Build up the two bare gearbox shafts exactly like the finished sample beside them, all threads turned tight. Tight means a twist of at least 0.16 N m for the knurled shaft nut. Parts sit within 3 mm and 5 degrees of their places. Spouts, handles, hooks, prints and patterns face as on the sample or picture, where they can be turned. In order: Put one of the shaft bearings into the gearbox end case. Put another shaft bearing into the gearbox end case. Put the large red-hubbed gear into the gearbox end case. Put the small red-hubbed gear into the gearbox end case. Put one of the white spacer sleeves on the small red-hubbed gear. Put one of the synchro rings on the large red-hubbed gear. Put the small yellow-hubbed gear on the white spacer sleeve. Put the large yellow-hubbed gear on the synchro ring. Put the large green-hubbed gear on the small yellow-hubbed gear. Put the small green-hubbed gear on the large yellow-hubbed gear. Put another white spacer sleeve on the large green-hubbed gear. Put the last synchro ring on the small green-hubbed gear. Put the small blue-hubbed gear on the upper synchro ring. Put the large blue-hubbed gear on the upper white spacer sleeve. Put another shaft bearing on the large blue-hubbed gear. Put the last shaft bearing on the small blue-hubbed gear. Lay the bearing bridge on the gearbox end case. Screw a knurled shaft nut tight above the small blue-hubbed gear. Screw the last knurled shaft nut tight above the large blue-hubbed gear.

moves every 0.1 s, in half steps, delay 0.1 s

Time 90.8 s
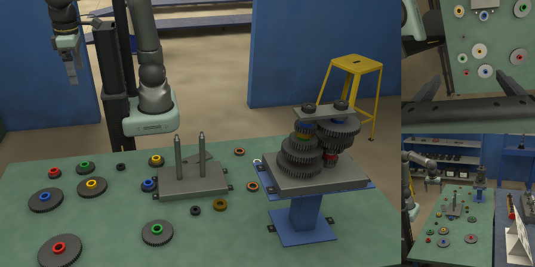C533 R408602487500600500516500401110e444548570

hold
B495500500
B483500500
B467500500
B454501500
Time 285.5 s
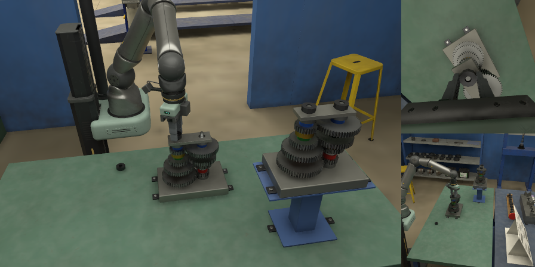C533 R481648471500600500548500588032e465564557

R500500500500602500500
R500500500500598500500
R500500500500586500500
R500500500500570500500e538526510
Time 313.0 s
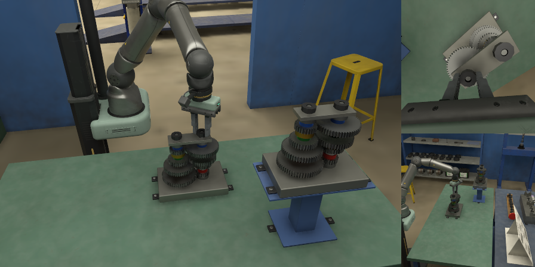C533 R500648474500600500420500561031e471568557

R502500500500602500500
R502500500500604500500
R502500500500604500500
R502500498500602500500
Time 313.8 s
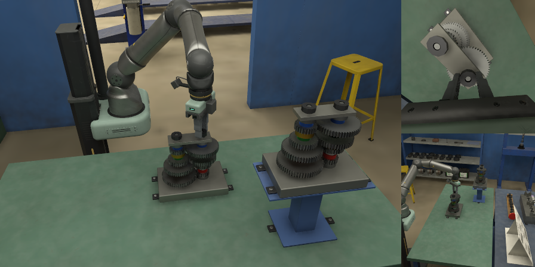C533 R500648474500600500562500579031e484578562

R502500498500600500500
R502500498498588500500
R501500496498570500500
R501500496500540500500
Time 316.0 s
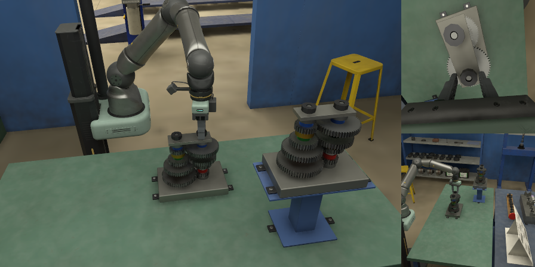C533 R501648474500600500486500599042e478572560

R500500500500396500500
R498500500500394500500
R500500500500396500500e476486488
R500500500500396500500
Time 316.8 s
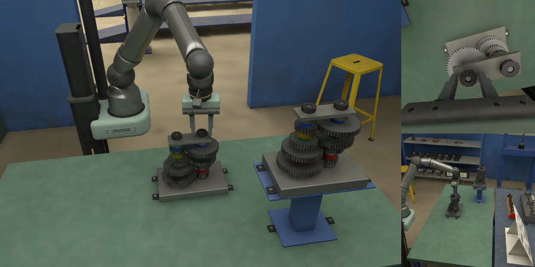C533 R501648474500600500402500482042e465565554

R498500500500396502500
R500500500500394500500
R502500500500394500500
R500500500500396500500
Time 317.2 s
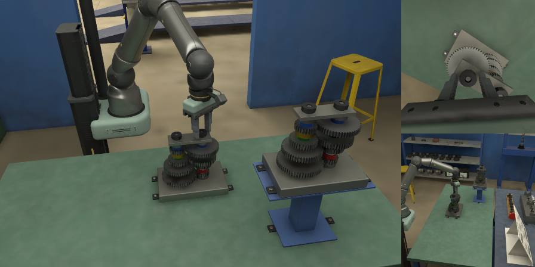C533 R501648474500600500445500416042e460563550

R500500500500396500500
R498500500500396500500
R500500500500396500500e489498492
R500500500500396500500
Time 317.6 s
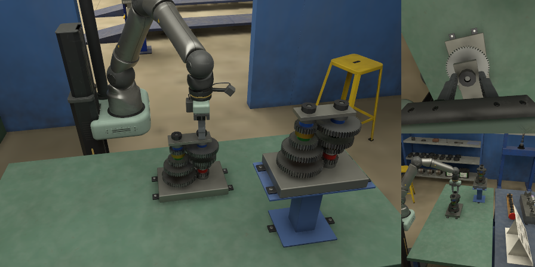C533 R500648474500600500522500402042e456562548

R500500500500396500500
R500500500500396500500
R500500502500396500500
R500500500500396500500
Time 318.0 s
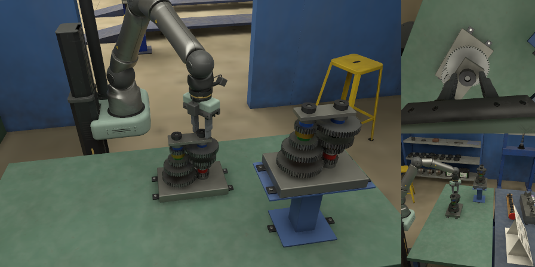C533 R501648474500600500585500448042e453561545

R500500500500398500500
R500500500500410500500
R500500500500430500500
R500500500500460500500
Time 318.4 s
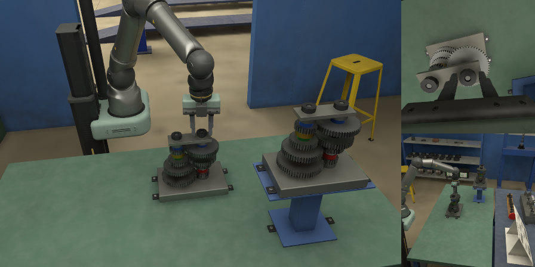C533 R501648474500600500599500516042e450561543

hold
hold
R500500500500514500486
R500500500500528500500
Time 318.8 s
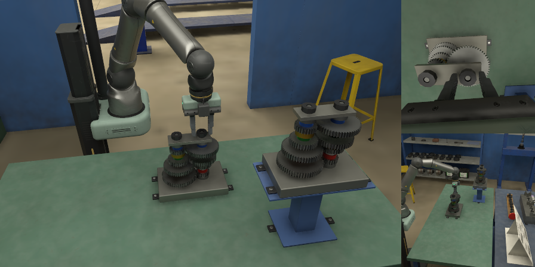C533 R500648474500600500599500512031e449561543

R502500500500546498500
R502500500500564500500
R502500500500584500495
R502500500500598500500
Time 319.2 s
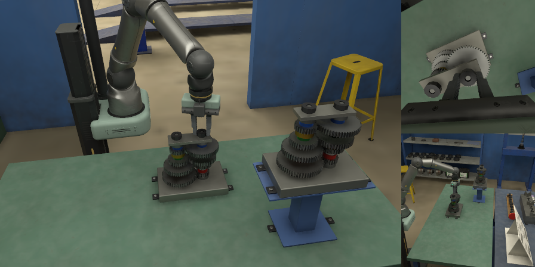C533 R500648474500600500591500458031e451561544

R502500500500602500500
R502500500500604500500
R502500500500604500500
R502500500500604500500
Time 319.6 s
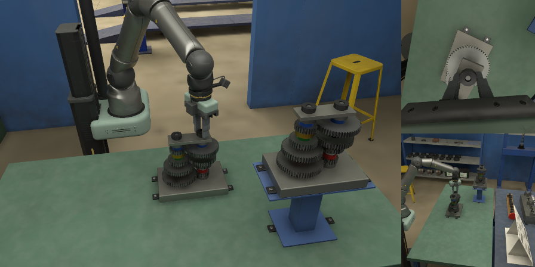C533 R500648474500600500543500410031e455562547

R502500500500604500500
R502500498500604500500e525506516
R502500498500606500500
R502500498500606500500
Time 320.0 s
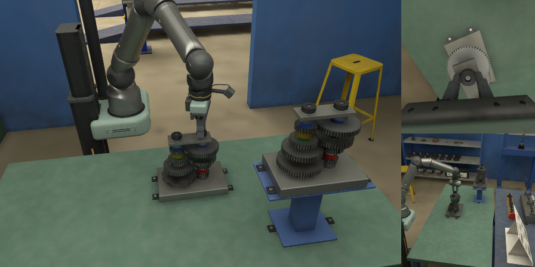C533 R500648474500600500456500410031e459563550

R502500498498604500500
R502500498498604500500
R502500498500604500500
R502500498500604500500
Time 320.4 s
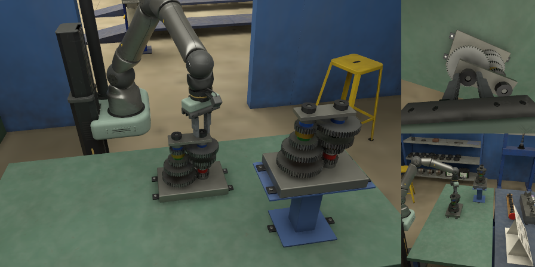C533 R500648474500600500409500459031e464564553

R501500496500604500500
R501500496500604500500
R501500496498604500500
R501500496498604500500e533518517
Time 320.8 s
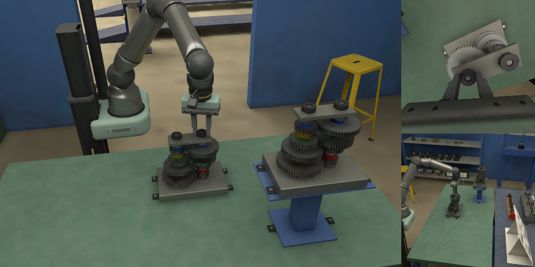C533 R501648474500600500407500536031e469566555

R499500496498604500500
R499500496498606500500
R499500496500604500500
R500500498500604500500
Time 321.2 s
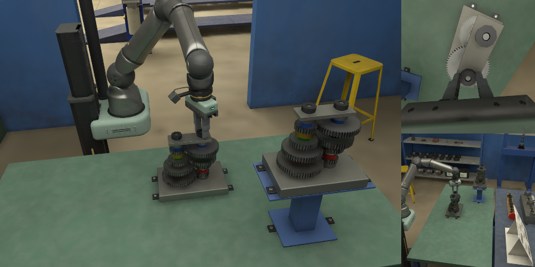C533 R501648474501600500461500592031e475570559

R500500498500604502500
R500500498500602502500
R500500498500588500500
R500500498500570500500e526522510
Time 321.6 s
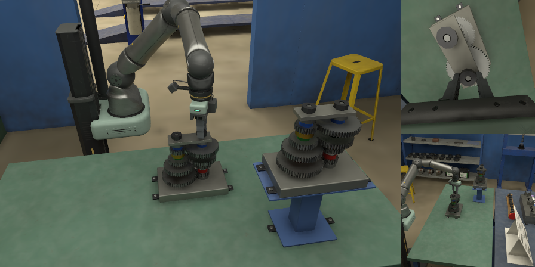C533 R501648474500600500540500592031e481575561

R500500498500540500500
hold
R500500498500502500500
hold
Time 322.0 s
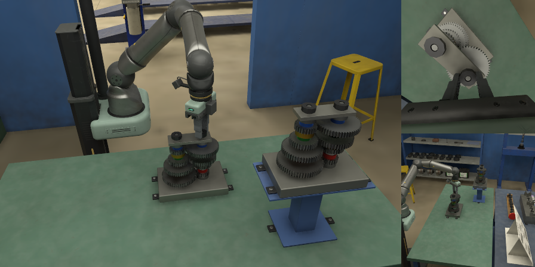C533 R501648474500600500551500586031e484577562

hold
R500500498500518500500
R500500498500538500500
R500500498500544500500
R500500498500544500500
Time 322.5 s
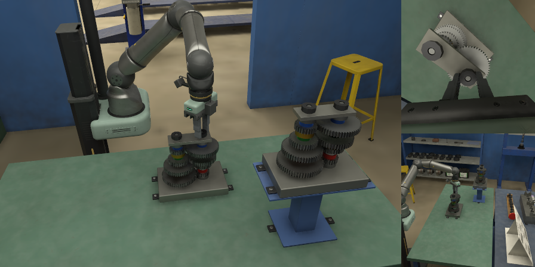C533 R501648474500600500569500573031e485579562

R500500498500546500500
R500500498500542500500
R500500500500526500500
hold
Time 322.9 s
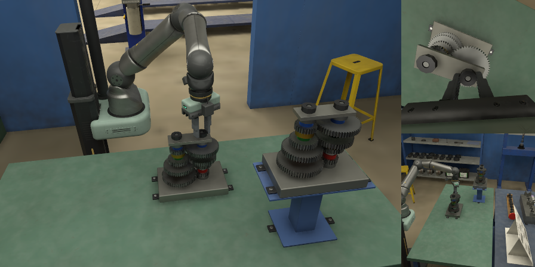C533 R501648474500600500586500551031e487581563

hold
R500500498500516500500
R500500498500532500500
R500500500500538500500
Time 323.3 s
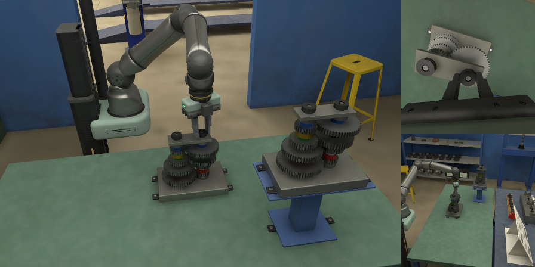C533 R501648474500600500590500543031e488582563

R500500500500536500500
R500500500500522500500
hold
hold
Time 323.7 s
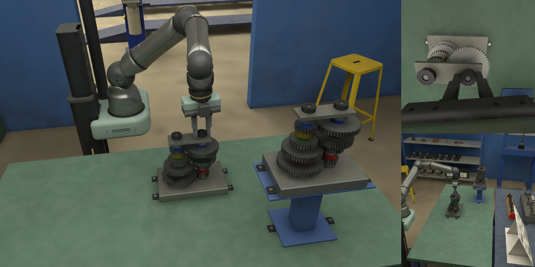C533 R501648474500600500597500525031e489583564

R500500500500518500500e514520502
R498500498500534500500e545562503
R498500498500534502500e567600500
R495500497500532502500e571632489
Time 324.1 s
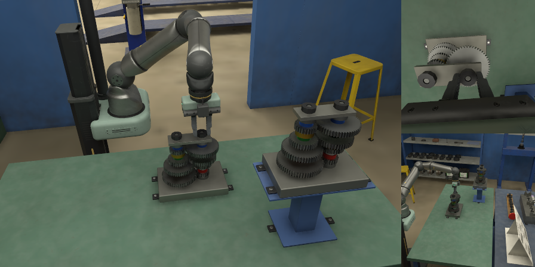C533 R501648474501600500599499511032e497595564

R500500498500526500500e563654474
R500502500498514502500e537610478
hold
hold
